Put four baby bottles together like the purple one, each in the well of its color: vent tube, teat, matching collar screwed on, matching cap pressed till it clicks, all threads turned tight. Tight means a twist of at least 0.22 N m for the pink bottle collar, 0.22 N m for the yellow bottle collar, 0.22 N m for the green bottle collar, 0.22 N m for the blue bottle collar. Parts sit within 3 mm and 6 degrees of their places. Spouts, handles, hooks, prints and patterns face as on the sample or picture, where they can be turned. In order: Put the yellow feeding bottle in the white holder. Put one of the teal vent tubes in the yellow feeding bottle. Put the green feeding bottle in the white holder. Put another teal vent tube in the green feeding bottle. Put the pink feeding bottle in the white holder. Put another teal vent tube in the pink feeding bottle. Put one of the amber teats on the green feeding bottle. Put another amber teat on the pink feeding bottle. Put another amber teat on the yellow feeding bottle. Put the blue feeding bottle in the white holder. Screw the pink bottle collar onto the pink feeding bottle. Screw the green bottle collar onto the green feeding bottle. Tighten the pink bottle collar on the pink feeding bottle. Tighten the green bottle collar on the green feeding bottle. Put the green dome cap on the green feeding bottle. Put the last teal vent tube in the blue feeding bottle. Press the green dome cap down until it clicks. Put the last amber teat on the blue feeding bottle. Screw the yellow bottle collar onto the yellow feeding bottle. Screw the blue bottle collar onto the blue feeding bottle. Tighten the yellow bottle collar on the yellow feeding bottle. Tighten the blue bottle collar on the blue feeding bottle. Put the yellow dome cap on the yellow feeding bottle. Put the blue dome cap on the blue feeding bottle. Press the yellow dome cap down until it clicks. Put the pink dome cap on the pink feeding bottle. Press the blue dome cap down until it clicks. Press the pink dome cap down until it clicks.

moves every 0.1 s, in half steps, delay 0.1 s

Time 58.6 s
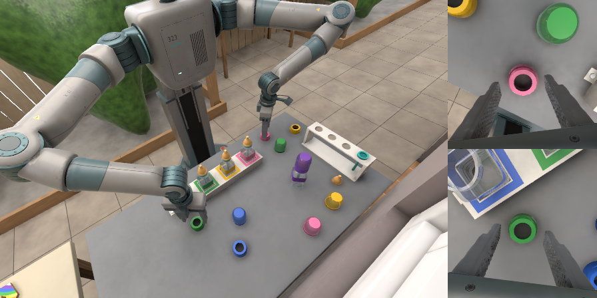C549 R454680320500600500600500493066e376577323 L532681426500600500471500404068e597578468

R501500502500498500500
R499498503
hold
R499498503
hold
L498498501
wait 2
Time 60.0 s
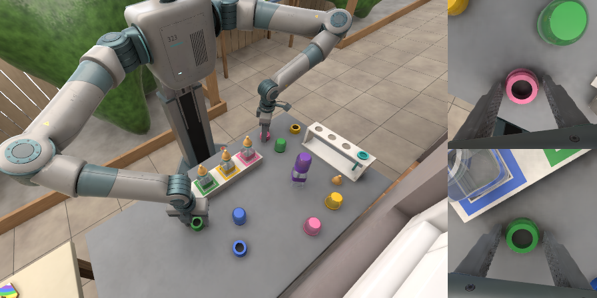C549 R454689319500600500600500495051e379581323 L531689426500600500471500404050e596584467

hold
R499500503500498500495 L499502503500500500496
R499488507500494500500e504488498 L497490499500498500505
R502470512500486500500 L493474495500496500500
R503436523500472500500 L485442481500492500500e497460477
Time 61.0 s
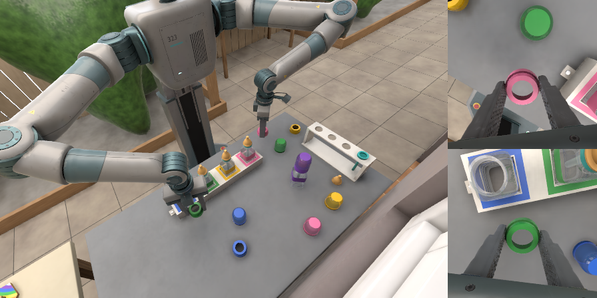C549 R456669327501600500595500531051e377572323 L526671418500600500479500402050e594574460

R511370560501420502500 L459376443500480500500e474416450
R510374562501420502500 L459378443500480500500e471418452
R511392564501416502500 L455392435500478500500e462430443
R514416570501410502500 L449410427500476500500e455440435
R515450573500402500500 L441440418500474500500e447462424
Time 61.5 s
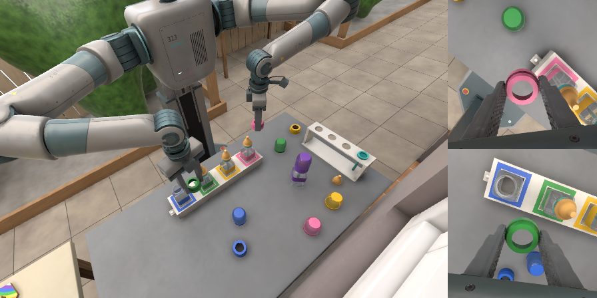C549 R458645339500600500564500577051e376559323 L518647406500600500494500400050e588558449

R515478576500398500500 L439466412498472501500e440480419
R515496576500398500500 L446486422498474501500
R515502573500402500500 L457496439498480501500
R513504563500418500500 L474500464498488501500
R511502548500438500500
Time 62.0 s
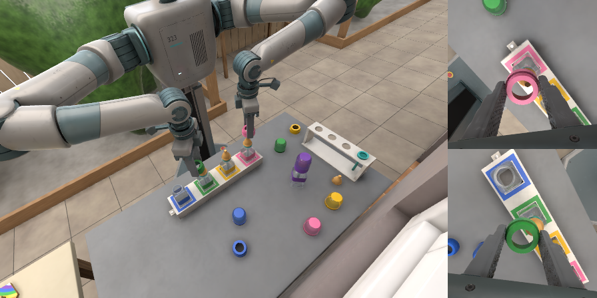C549 R461642352500600500502500600051e383556322 L508642390500600501510501401050e578553435

R507502530500464500500
hold
R500500509
hold
hold
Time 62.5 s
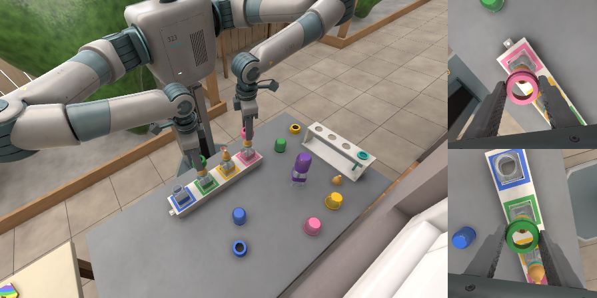C549 R462642357500600500481500598051e387556322 L507642389500600500512500401050e576553433

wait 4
L500498504
hold
hold
R503498505500498500500 L504498507500498500500 B501500499
R506498508 L505500513 B503500496
R510498515500496500500e520492499 L508500523500496500500 B505500491
R516498521500494500500 L509500531500494500500 B508500486
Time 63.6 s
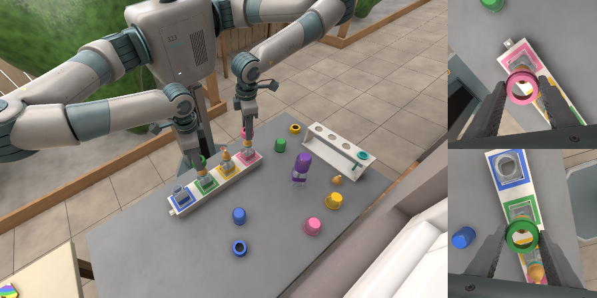C549 R462642357500600500481500598051e387556322 L507642389500600500512500401050e577553432

R519498528500492500500 L511498542500490500500 B510500482
R524498533500490500500 L511498548500490500500 B511500481
R525498534500490500500 L513498552500490500500 B511500481
R525498534500490500500 L513498552500490500500 B511500482
R521498532500490500500 L511498546500490500500 B510500484
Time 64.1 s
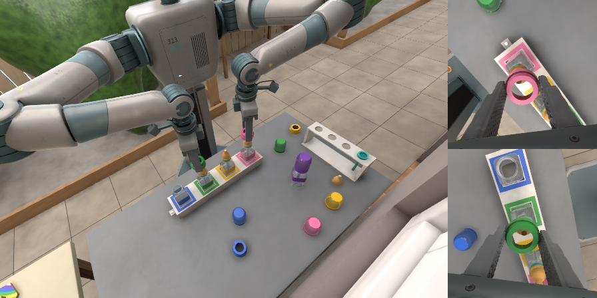C549 R461642356500600500482500598051e387555320 L507642387500600500511500401050e581553424

R518498527500492500500 L509498538 B507500487
R513498520500494500500 L506498529502496499500 B504500492
hold
L501498511500498500500
hold
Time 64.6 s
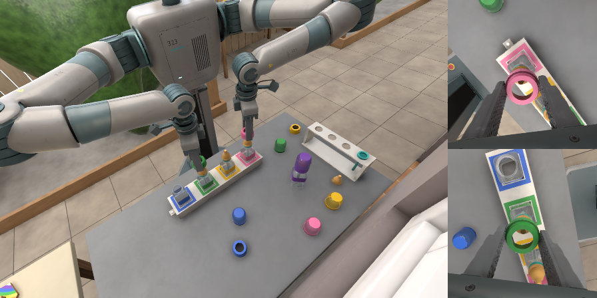C549 R462642357500600500481500598051e389555319 L507642389500600500512500401050e583553419

hold
hold
R500522500500498500500 L500522500500506500500
R500544500 L501544502500512500500
R500562500 L499562503
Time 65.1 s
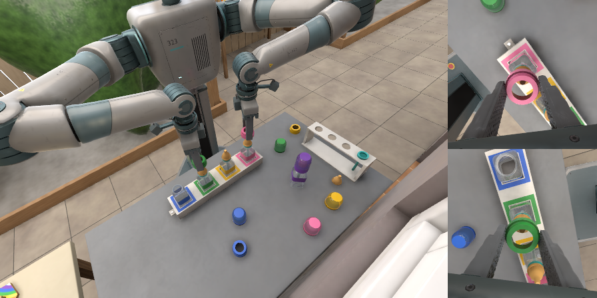C549 R462643357500600500480500598051e389555319 L507643389500600500512500401050e583553419

R501566502 L501566502
R501558502 L499560503
R499548503 L499548503
R499536503 L499536503
R499528503500506500500 L499528503498508501500
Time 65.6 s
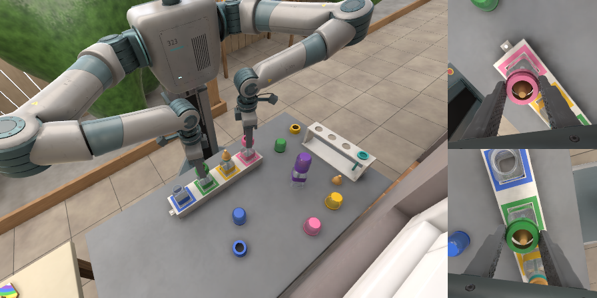C549 R462655357500600500480500598051e391564318 L507655389500600501507501400050e583562417

R499518503500542500500e504514500 L499518503498546501500e499504498
R501510502500586500500e502512499 L501510502498588501500
R501504502500620500500 L502506499499624498500
R501504502500638500500 L502506499499640498500
R500504500500644500500 L502506499499646498500
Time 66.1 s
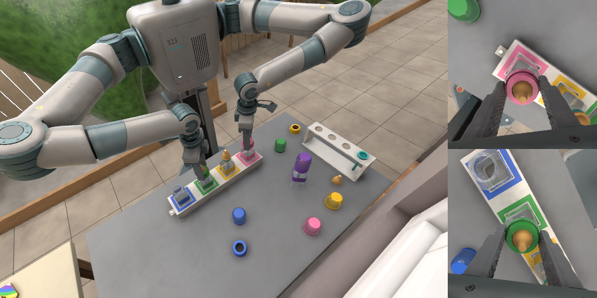C549 R462658357500600500514500599051e391567318 L507658389500600500472500404050e583563417

R500504500500646500500e496524500 L503506501498648501500e491484496
R500506500500646500500 L501506502498650501500
R500506500500648500500 L501506502498650501500
R500506500500648500500e494526501 L501506502500650500500
R500506500500648500500 L501508502500650500500
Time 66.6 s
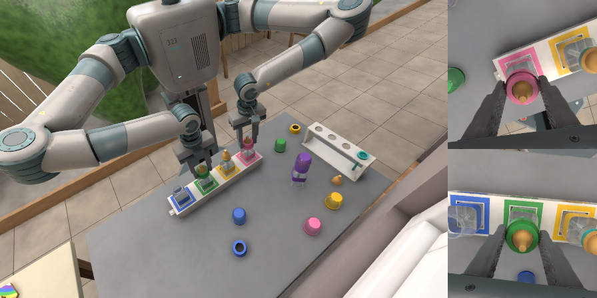C549 R462658357500600500590500544051e390571318 L507658389500600500404500472050e581559415

R500506500500646500500e494524501 L501508502500650500500
R500506500500646500500 L501508502498650501500e491484496
R500506500500648500500 L501508502498650501500
R500506500500648500500e496520502 L501508502500650500500
R500506500500648500500 L501508502500650500500
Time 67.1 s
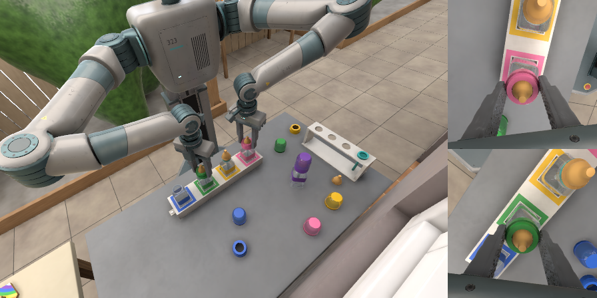C549 R462658357500600500586500449051e389575318 L507658389500600500425500566050e580555414

R500506500500648500500 L501508502500650500500
R500506500500646500500 L501508502500650500500
R500506500500646500500e496526502 L501508502500650500500e489486492
R500506500498646501500 L501508502500650500500e490484494
R501506502498648501500 L501508502500650500500e490484494
